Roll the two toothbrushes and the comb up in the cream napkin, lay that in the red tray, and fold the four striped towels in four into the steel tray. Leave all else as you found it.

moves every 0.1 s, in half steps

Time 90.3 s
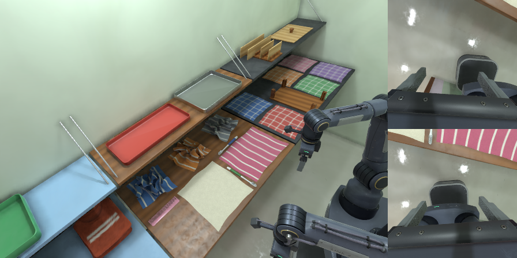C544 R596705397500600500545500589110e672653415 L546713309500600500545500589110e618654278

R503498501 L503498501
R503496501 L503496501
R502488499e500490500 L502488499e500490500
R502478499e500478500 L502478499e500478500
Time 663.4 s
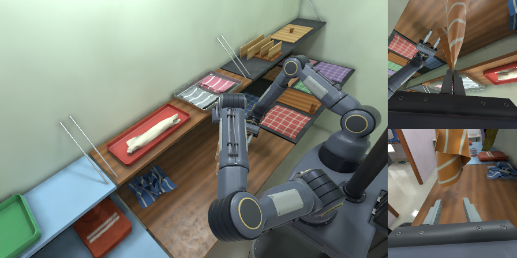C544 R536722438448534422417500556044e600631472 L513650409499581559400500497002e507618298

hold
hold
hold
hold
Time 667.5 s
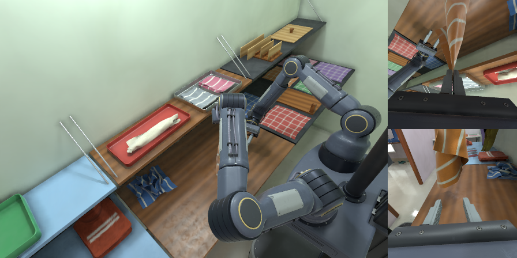C544 R536722438448534422417500556044e600631472 L513650409499581559400500497002e507618298

hold
hold
hold
hold
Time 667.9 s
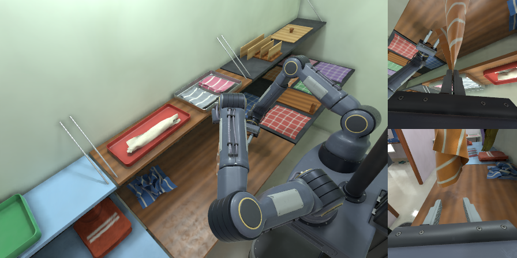C544 R536722438448534422417500556044e600631472 L513650409499581559400500497002e507618298

hold
hold
hold
hold
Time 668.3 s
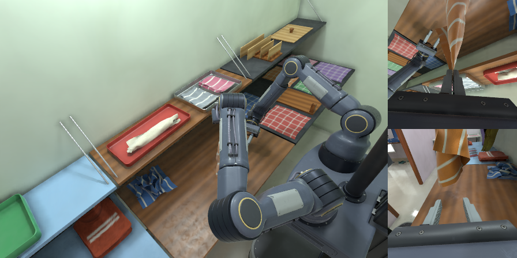C544 R536722438448534422417500556044e600631472 L513650409499581559400500497002e507618298

hold
hold
hold
hold
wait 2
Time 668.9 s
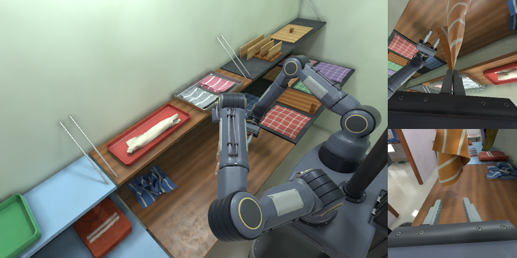C544 R536722438448534422417500556044e600631472 L513650409499581559400500497002e507618298

R525494513511496495497 L499506522
R548490527521494489496 L499512543500498500500
R555488534528492485500e509434473 L499516550
R551492532529492482500e501440468 L498516542501496502500
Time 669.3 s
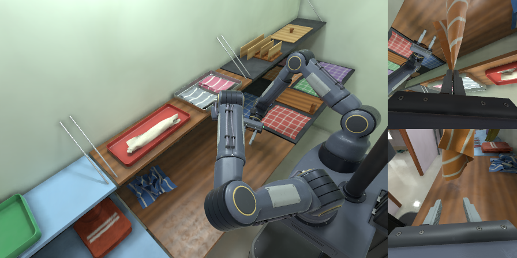C544 R542721442452544425416499554044e602623469 L513652415499581559400501497002e505616304

R542492526527492483497e499446465 L498518527501496502500
R536492524527492483496 L499518517500496500500
R530492521526490486500 L500520504
R523492521523490488500 L501520497
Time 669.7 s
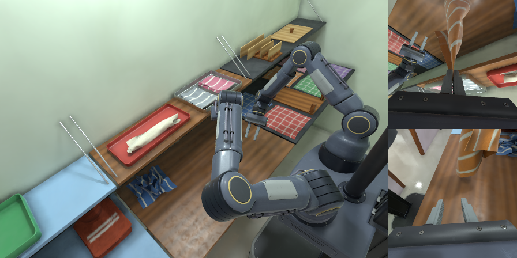C544 R551719448464566434412500548036e602612462 L512656420497581559400500494002e504616308

R518494517520492490500 L500524488
R517496515520492490500 L498526485
R514496510521492489500 L498526482
R510496508520492490497 L499526479
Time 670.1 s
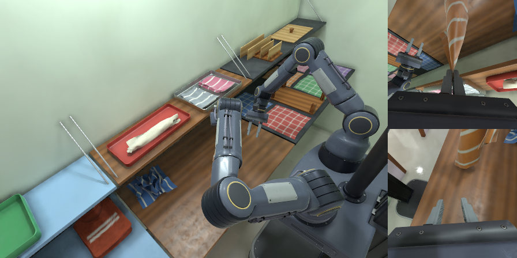C544 R554718452473577442410500543036e601607456 L511662418497581559400500494002e504618306

R502498499517492494500 L497528473500498500500
R496500493514492496496 L496528467500496500500
R487500487511494495500 L492528458500494500500
R482500483511494495500 L491528451500494500500
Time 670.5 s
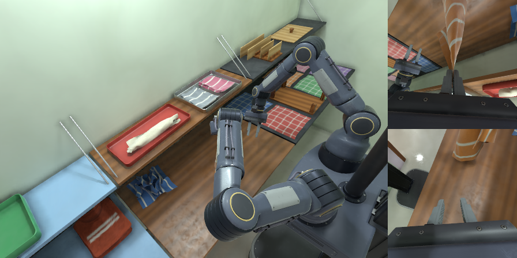C544 R553718451479584449407500538032e598604451 L510668411495581559400500492002e505620299

R479502478511494495500 L489530445500494500500
R476504477511494495500 L489528445500494500500
R476504477511494495500e469498462 L489528445500494500500
R477504479512494497500 L490530447498494501500
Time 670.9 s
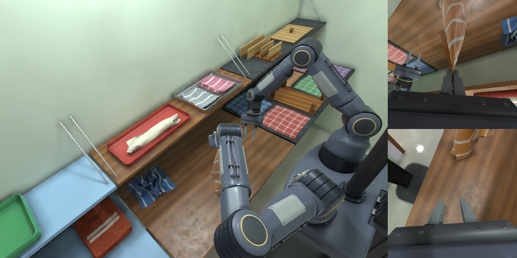C544 R548719446484588455406500534032e593603444 L507674400493581559401501487002e510624288

R477502479512494497497 L490530447498492501500e524522455
R478504481511494498500 L491528451500488500500
R477506482511494498500 L491528451500486500500
R478508483508494497500 L492530453500488500500
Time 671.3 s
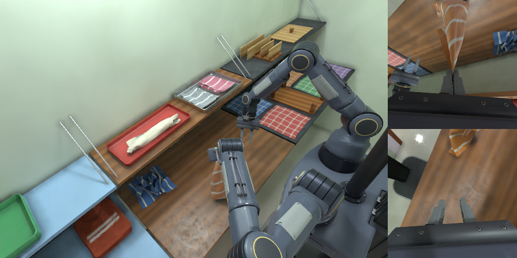C544 R543720442488592462404500530029e588603438 L505680390489581558402500480002e516627278

R478508483508494497500 L494530452500488500500
R478508483511494498500 L492530453500488500500
R477508482511494498500 L492528453498488501500
R478510483508494497500 L494526457498488501500
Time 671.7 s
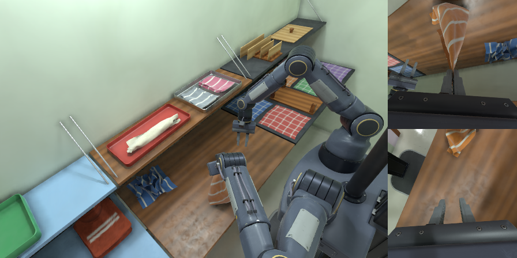C544 R538722439491594468403500525029e584605432 L502687380484581557404500472002e523630270

R485506488504496500500 L496516472
R497502495 L500506488500496500500
hold
hold
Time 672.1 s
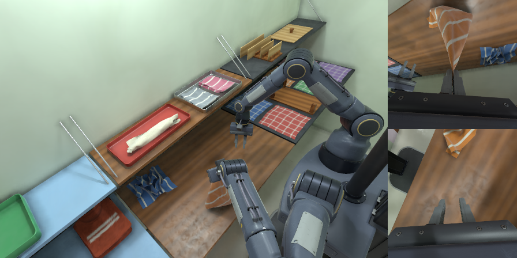C544 R535723437492595470403500524029e582606430 L502689376482581556405500468002e526630268

hold
hold
hold
R503496501
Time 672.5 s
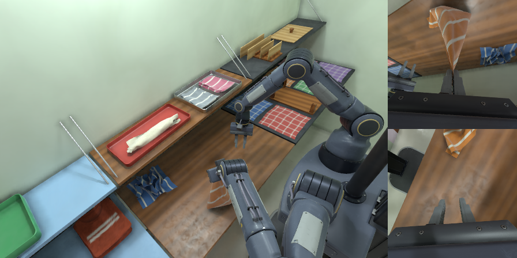C544 R535723437492595470403500524029e582606430 L502689376482581556405500468002e526630268

hold
hold
hold
hold
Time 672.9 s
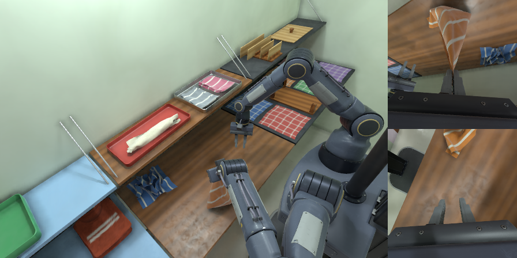C544 R536723437492595470403500524029e582606430 L502689376482581556405500468002e526630268

hold
hold
hold
hold
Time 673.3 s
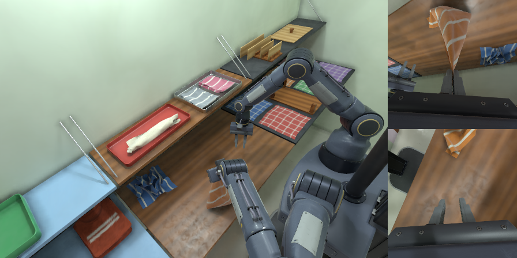C544 R536723437492595470403500524029e582606430 L502689376482581556405500468002e526630268

hold
hold
hold
hold
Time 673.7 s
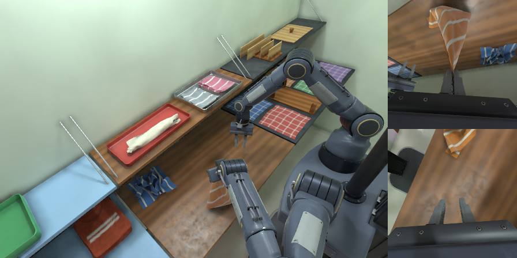C544 R536723437492595470403500524029e582606430 L502689376482581556405500468002e526630268

hold
hold
hold
hold
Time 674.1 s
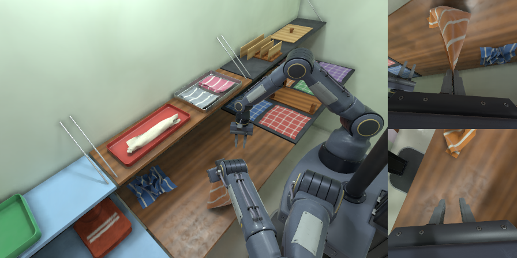C544 R536723437492595470403500524029e582606430 L502689376482581556405500468002e526630268

hold
hold
hold
hold
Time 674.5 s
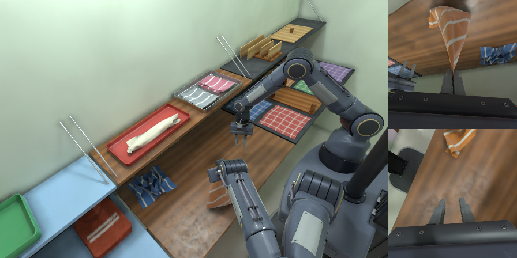C544 R536723437492595470403500524029e582606430 L502689376482581556405500468002e526630268

hold
hold
hold
hold
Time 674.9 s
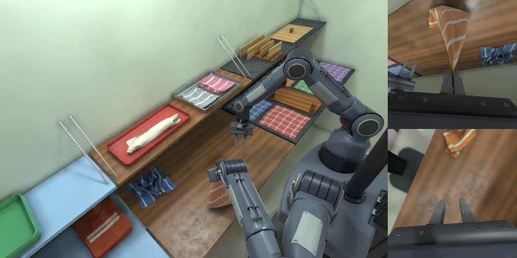C544 R536723437492595470403500524029e582606430 L502689376482581556405500468002e526630268

hold
hold
hold
hold
